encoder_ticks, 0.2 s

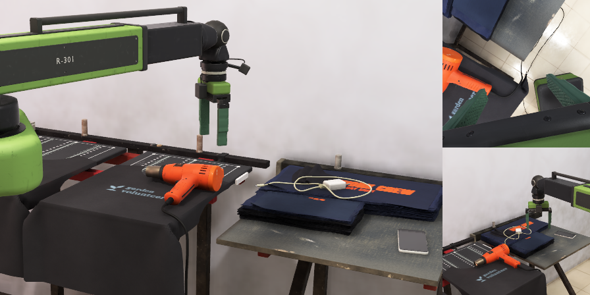R joints -34 186 -1 -90 32, 639 388 1096, 0 -1 -100, 2 -100 1, 110. Torso joints 852. Camera -9 -1321 1558, 35 90 -26, 93 -36 2
1666,186,2042,1023,2414,110,852

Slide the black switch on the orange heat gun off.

1615,218,2047,1023,2459,110,852
